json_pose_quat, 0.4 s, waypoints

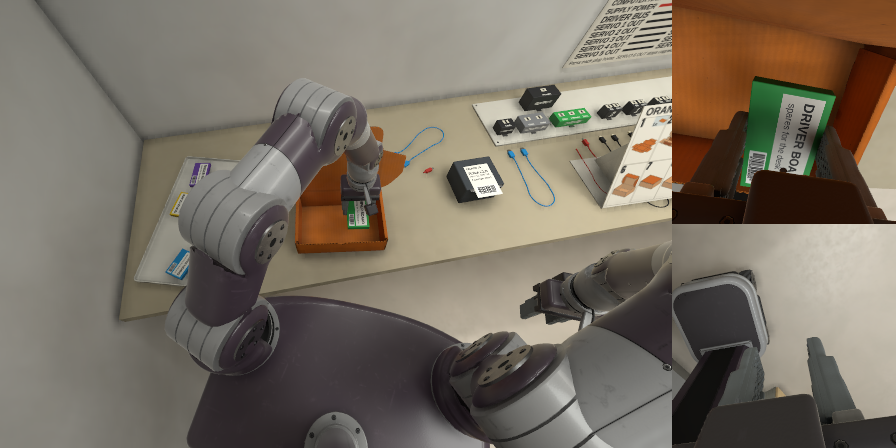R 234 -353 190, 1 -1 -100, -1 -100 1, 38. L 457 53 97, -1 1 -100, 25 -97 -1, 57. Base. Camera 6 11 827, 47 11 -88, 22 -98 0
{"right": {"position": [0.234, -0.353, 0.190], "rotation": [0.003, 1.000, -0.003, 0.003], "gripper": 0.038}, "left": {"position": [0.457, 0.053, 0.097], "rotation": [0.005, -0.992, -0.127, 0.006], "gripper": 0.057}, "base": [0.000, 0.000, 0.000]}

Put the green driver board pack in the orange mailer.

{"left": {"position": [0.458, 0.053, 0.035], "rotation": [0.000, -0.992, -0.128, 0.003], "gripper": 0.047}}
